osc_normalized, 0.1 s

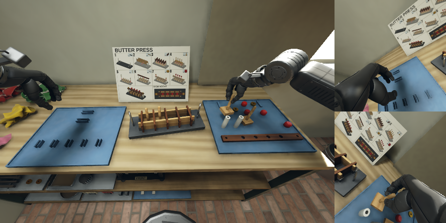R 600 -226 141, 0 0 -100, 94 35 0, 4, tips 16 35 124, 24 54 126, 6 54 126, -10 40 62, -22 40 55. L 417 414 238, 0 0 -100, -97 -26 0, 26, tips 15 -26 124, 24 -67 126, 7 -68 125, -10 -40 66, -21 -39 60. Base. Head 6 37. Camera 153 9 498, 69 8 -72, 10 -99 -1

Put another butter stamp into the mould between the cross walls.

[-0.013, 0.071, 0.109, 0.000, 0.000, 0.000, 1.00, 0.000, 0.000, 0.000, 0.000, 0.000, 0.000, 0.000, 0.000, 0.000, 0.000, 0.000, 0.000, 0.000, 0.000, 0.000, 0.000, 0.000, 0.000, 0.000, 0.000, 0.000, 0.45, 0.000, 0.000, 0.000, 0.000, 0.000, 0.000, 0.000, 0.000, 0.000, 0.000, 0.000, 0.000, 0.000, 0.000, 0.000, 0.000, 0.000, 0.000, 0.000, 0.000]
